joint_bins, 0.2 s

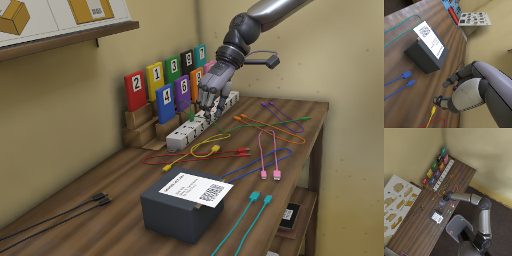R joints 116 50 37 92 -21 -40 -97, 510 -157 150, 17 6 -98, 3 100 6, 11, tips 13 23 105, 13 56 105, 5 37 62, -8 34 55. Torso joints 827. Base. Camera 74 424 419, 60 -70 -38, -78 -63 -8

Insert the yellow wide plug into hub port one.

127 124 124 131 130 161 141 33 128 128 128 128 128 128 128 128 128 128 128 128 128 128 128 128
